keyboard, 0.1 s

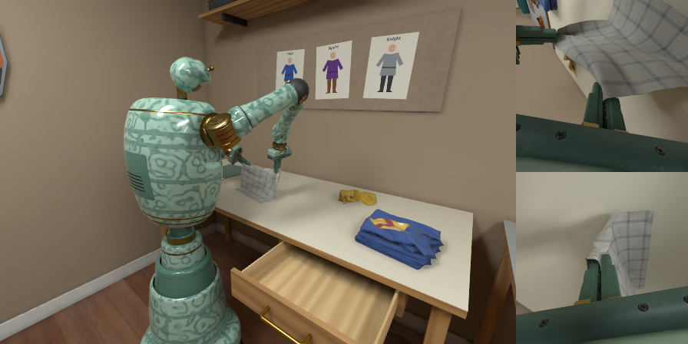R 94 360 1225, -7 98 17, -76 6 -64, 2. L -61 365 1362, 78 53 -34, -33 81 49, 2. Base. Camera 1320, 0 29 96, 100 1 0

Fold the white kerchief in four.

R> d6 f11 w8 e1 z2 L> d7 f11 w7 i1 j1 z2
